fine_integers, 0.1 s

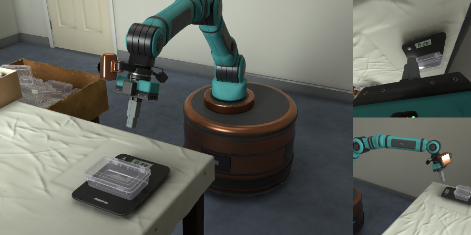R 689 874 877, 27 27 -92, -67 74 2, 0. Camera 817 1894 1427, -21 -86 -47, -97 26 -3
68863,87387,87728,-9962,25850,2215,0

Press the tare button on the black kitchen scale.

71236,89239,84980,-10657,25228,2387,146
